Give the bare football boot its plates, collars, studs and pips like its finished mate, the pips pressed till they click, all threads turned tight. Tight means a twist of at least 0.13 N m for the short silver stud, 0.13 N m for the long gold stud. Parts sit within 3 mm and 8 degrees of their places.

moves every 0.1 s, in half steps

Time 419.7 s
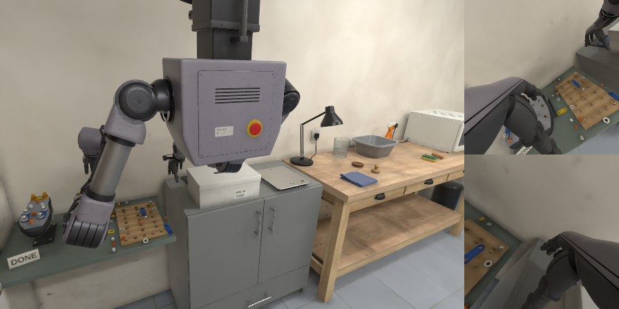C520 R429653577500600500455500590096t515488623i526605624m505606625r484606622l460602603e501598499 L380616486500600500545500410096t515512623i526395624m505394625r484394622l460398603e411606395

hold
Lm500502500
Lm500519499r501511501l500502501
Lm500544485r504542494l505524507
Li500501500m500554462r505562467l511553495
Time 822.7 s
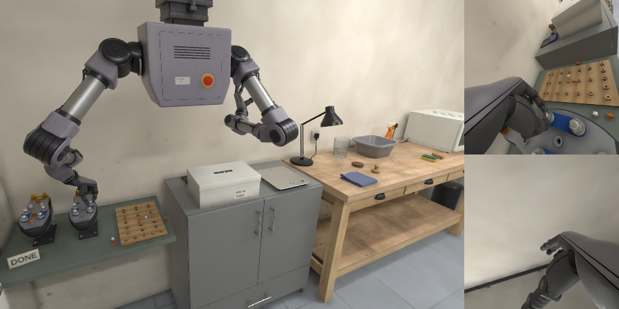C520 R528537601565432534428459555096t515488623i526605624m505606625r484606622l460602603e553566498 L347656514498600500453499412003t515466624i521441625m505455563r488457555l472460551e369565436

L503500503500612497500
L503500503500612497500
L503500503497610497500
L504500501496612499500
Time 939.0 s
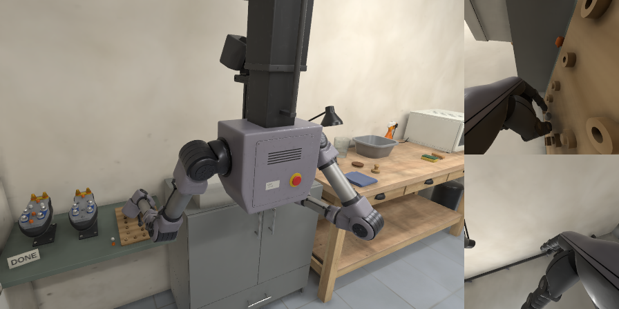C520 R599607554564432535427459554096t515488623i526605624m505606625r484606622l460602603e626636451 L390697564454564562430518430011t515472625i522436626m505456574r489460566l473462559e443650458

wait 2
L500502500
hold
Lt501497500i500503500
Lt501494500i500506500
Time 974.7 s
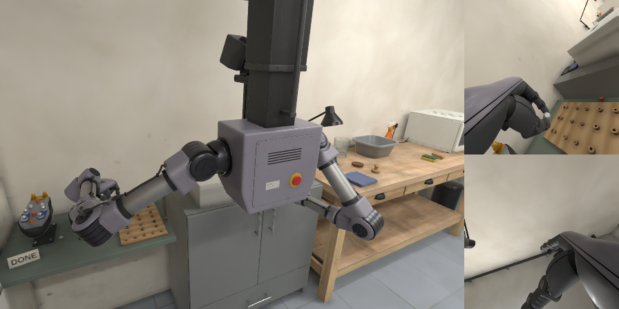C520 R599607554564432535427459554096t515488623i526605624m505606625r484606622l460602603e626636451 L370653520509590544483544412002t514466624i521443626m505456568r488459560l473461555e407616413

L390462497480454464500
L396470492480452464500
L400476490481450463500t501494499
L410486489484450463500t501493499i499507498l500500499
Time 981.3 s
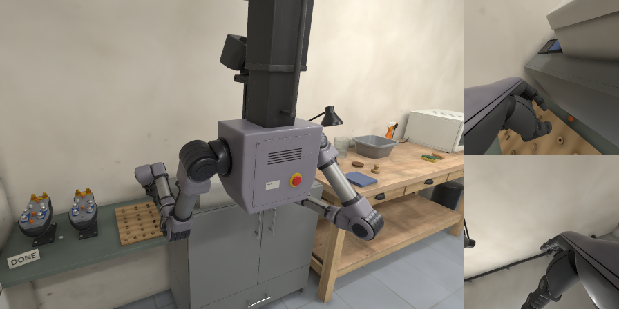C520 R599607554564432535427459554096t515488623i526605624m505606625r484606622l460602603e625636451 L414676547503600499503499400010t515471624i522436625m505457574r489460566l473462560e454653463

L545594515503508509500
L525578509503504506500
L510554505
L503536500500502500500
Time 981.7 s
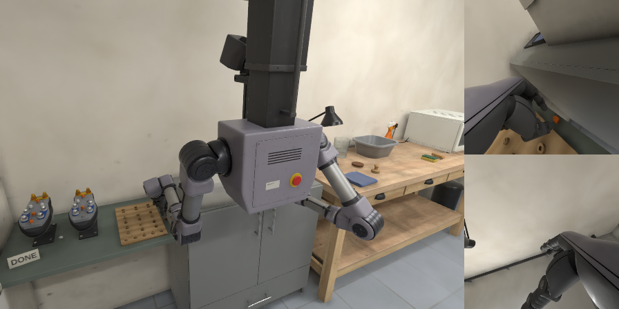C520 R599607554564432535427459554096t515488623i526605624m505606625r484606622l460602603e626636451 L419691549500600500500500400010t515471624i522436625m505457574r489460566l473462560e464655462

L500520500
L500508500
hold
L500500500
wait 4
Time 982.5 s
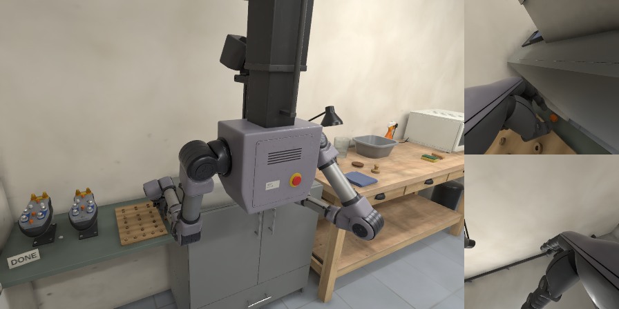C520 R599607554564432535427459554096t515488623i526605624m505606625r484606622l460602603e626636451 L419693549500600500500500400010t515471624i522436625m505457574r489460566l473462560e464655461

L503508500501498501500
L507518502501496501500
L511522500500496500500
L508520500500496500500
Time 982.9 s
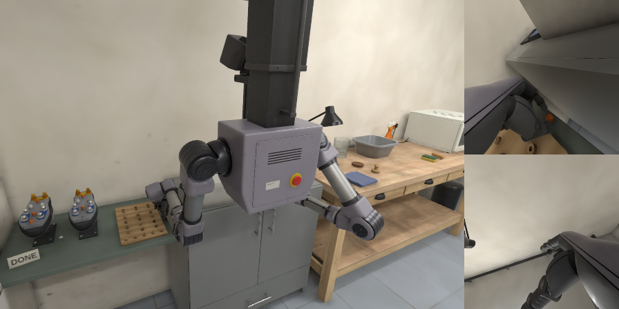C520 R599607554564432535427459554096t515488623i526605624m505606625r484606622l460602603e626636451 L421697549500600500502500400010t515471624i522436625m505457574r489460566l473462560e466656461

L504518502
L500516500
L500512500
L500508500
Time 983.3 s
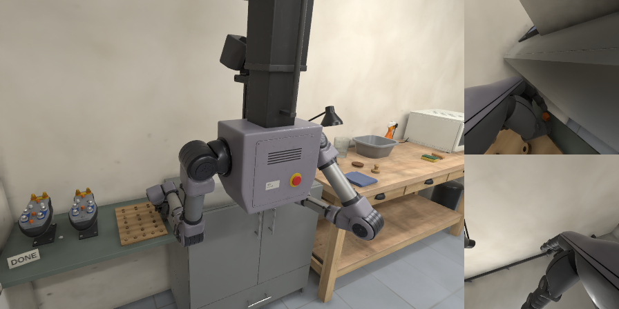C520 R599607554564432535427459554096t515488623i526605624m505606625r484606622l460602603e626636451 L421700549500600500503500400010t515471624i522436625m505457574r489460566l473462560e467656461

L500504500
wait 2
Lt500496500i500503500
Lt500495500i500505500
hold
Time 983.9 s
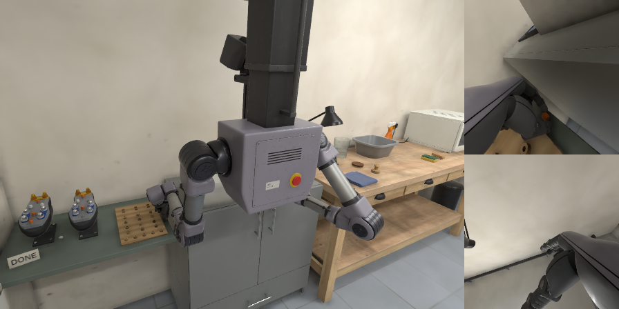C520 R599607554564432535427459554096t515488623i526605624m505606625r484606622l460602603e626636451 L421700549500600500503500400008t515470625i522437626m505457574r489460566l473462560e467656461

Lt500495500i500505500
Lt500495500i500505500
Lt500497499i500503499
Lt500494498i499505498m500500498r500500498l500500498
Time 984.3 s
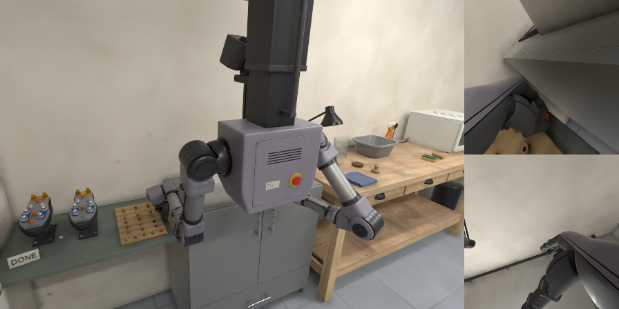C520 R599607554564432535427459554096t515488623i526605624m505606625r484606622l460602603e626636451 L421700550500600500503500400004t515468625i521441626m505457574r489460566l473462560e467656461

Lm500500497r500500497
Lt501492498i500507498m500500497r500500497l500500497
Lt501494499i500506499m500500497r500500497
Lm500500497l500500498
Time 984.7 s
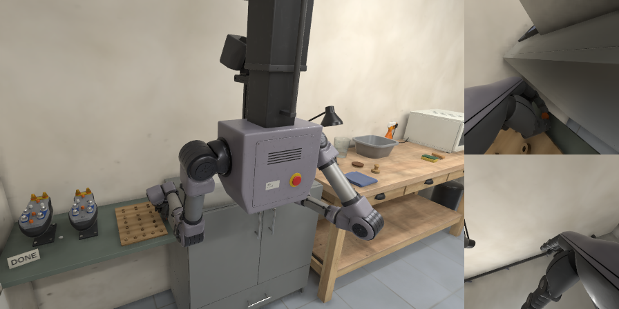C520 R599607554564432535427459554096t515488623i526605624m505606625r484606622l460602603e626636451 L421700550500600500503500400003t515467625i521442626m505456571r489460562l473462557e467656461

Lr500499498l500499498
hold
L500500500t502492498i500506497m500500499
L500498500m500500498r500500499
